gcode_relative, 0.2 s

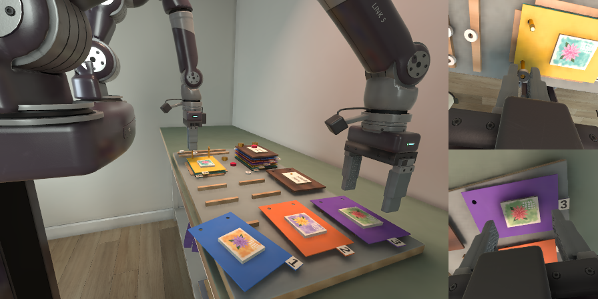R 566 -269 85, 1 0 -100, -6 -100 0, 75. L 322 187 80, 0 0 -100, -1 -100 0, 16. Base. Camera 185 -514 261, 33 91 -26, 94 -34 3

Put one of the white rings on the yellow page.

T2 G91 G1 X0.6 Y-0.4 Z-21.2 A0.0 B0.0 C0.0 S14.1
